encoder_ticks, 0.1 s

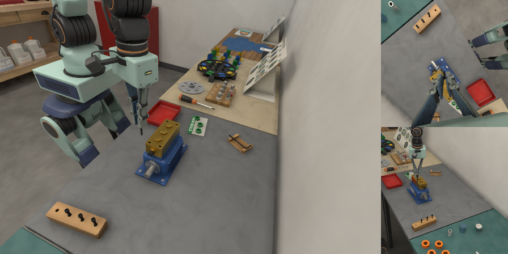R joints 14 14 -14 114 5 52 -101, 402 -181 216, 0 1 -100, -94 33 1, 9. Torso joints 389. Base. Camera 651 -516 541, -22 73 -64, 92 37 10
2212,2209,1894,3348,2102,2645,900,9,389,0,0,2048

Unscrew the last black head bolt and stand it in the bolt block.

2280,2231,1874,3350,2112,2623,806,6,389,0,0,2048
